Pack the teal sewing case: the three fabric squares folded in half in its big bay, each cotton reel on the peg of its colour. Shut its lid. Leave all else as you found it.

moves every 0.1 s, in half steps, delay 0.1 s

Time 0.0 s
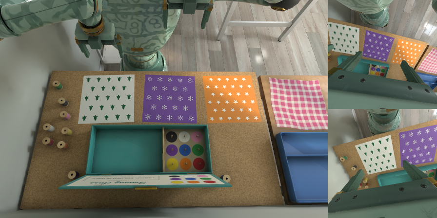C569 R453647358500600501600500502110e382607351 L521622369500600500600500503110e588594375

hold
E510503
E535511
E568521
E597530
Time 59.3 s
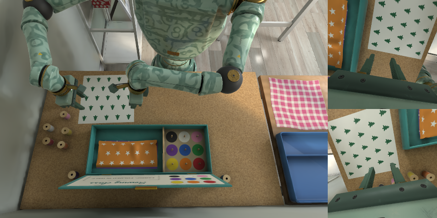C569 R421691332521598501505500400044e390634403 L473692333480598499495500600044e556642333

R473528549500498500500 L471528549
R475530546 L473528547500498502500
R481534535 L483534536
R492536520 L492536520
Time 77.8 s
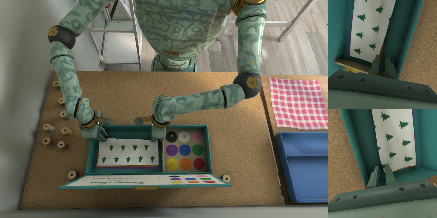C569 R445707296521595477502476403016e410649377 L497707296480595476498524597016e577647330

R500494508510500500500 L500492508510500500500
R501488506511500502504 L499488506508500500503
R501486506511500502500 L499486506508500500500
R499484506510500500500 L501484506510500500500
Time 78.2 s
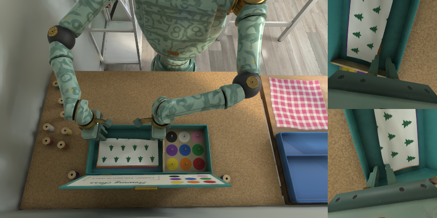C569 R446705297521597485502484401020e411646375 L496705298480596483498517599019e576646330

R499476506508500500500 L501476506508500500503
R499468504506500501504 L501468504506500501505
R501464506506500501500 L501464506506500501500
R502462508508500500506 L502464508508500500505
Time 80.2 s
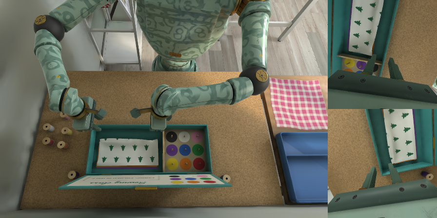C569 R445685304521598497502496400035e406635374 L496685305480598496498504600035e577635328

R452498542500508500500 L452498528500508500500 B506507520
R452498544500508500500 L451498527500508500500 B507507521
R447498543500508500500 L447498527500510500500 B507508522
R447500544502510500500 L447500528500510502500 B507509523
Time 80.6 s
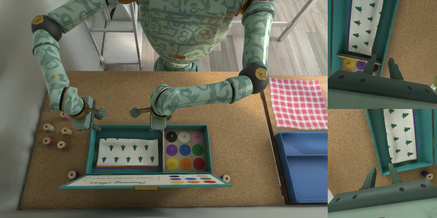C569 R445684305521598496502496400035e404634373 L496685305480598496498503600035e576634329

R450498547502510500500 L449498529498508502500 B507508522
R451498544500508500500 L452498528498508500500 B507508521
R450500539500506500500 L452498525500508500500 B506508520
R458500536502506500500 L457500524500508500500 B506507518
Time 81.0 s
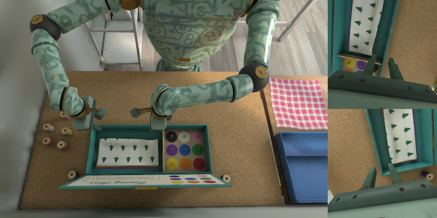C569 R445685305521598497502496400035e404633373 L496685305480598496498504600035e576634330

R465498533500506500500 L463498521500506500500 B505506516
R469498527500506500500 L468498517500504500500 B504505514
R474498522 L474500514500504500500 B503504511
R482498516500504500500 L482500510 B502502508
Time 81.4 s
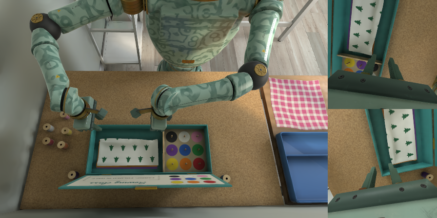C569 R445684305521598497502496400035e405632373 L497685305480598496498504600035e576633332

R490500508 L490498508500502502500 B502501504
R496500504
hold
hold
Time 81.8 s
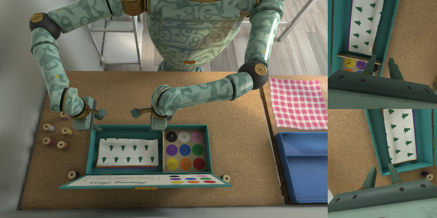C569 R445685304521598497502496400035e405632373 L496685305479598496498503600035e576633332

hold
L500500500
hold
hold
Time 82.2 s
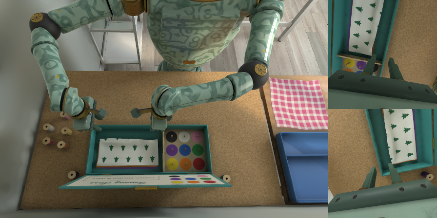C569 R445684305521598497502496400035e405632373 L496685305479598496498503600035e576633332

R500498502
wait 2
E495498
E476492
E450483
E434478
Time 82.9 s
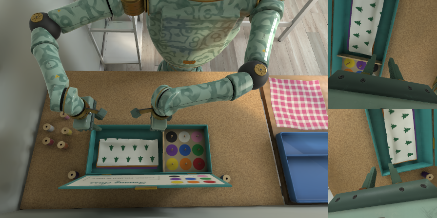C569 R445684305521598497502496400035e405632373 L496685305479598496498503600035e576633332

E439480
hold
hold
hold
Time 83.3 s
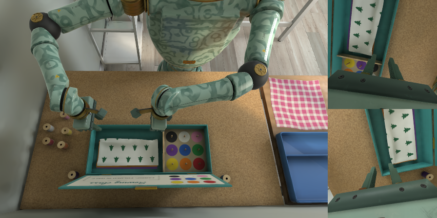C569 R445684305521598497502496400035e405632373 L496685305479598496498503600035e576633332

hold
hold
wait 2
R491500498498514499500 L521498494499490502500
R482500495494528495503 L544498485497482505503
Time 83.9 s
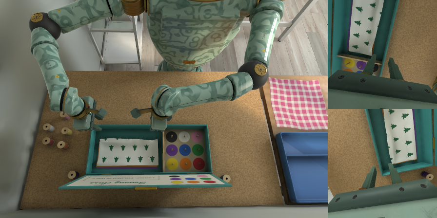C569 R445685304521598496500496400035e405632374 L497685304479598496497504600035e578634331

R479498493494534495500 L553498481497478505500
R477500494494534495500 L551498481499478502503
R475500493493534496500 L551498481499478502500
R476500495493534496503 L551498481497478505500
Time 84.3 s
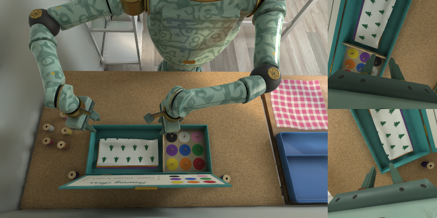C569 R440685303522597487475493403038e403631379 L508684300477597490481505598039e590635330

R477498494494534495500 L551496481497478505500
R477500494494534495500 L551496481497478505503
R476500495494534495500 L551498481497478505500
R477500494494534495503 L551500481499478502500
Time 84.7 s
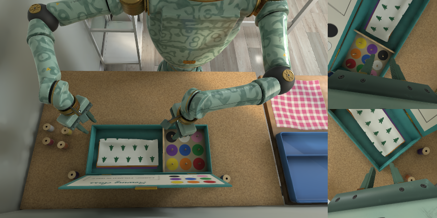C569 R435685301521595477451490413041e401630384 L519684296475596484464506593042e602637330

R477498494493532496500 L551498481499478502500
R476500495493532496500 L551498481497478505503
R476500495494534495500 L551498481497478505500
R476500495495534497500 L553498481497478503500e540512509
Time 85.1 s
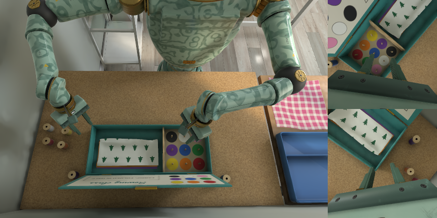C569 R430685300517593468430489429044e400629388 L530684291475594478449507586045e612638331

R476500495495534497500 L553498481497478503500
R476500495494534495504 L551498481499478504503
R476498495493532496500 L551496481497478505500
R476500495493532496500 L551498481497478503500
